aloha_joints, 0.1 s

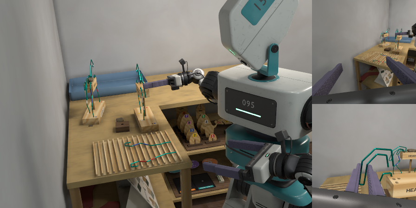R joints -42 1 110 119 -69 62 -33, 76 -654 1073, 85 -52 -8, -52 -82 -23, 19. L joints 14 21 6 135 -83 82 -24, 349 54 1089, 16 -98 -15, -98 -17 8, 128. Torso joints 335. Base. Camera 1067 683 1639, -57 -73 -37, -77 64 -7
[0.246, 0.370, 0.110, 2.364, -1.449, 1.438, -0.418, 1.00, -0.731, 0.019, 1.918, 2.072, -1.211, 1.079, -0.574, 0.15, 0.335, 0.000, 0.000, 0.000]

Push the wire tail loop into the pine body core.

[0.246, 0.370, 0.110, 2.364, -1.449, 1.437, -0.418, 1.00, -0.706, 0.023, 1.929, 1.995, -1.141, 1.128, -0.634, 0.00, 0.335, 0.000, 0.000, 0.000]
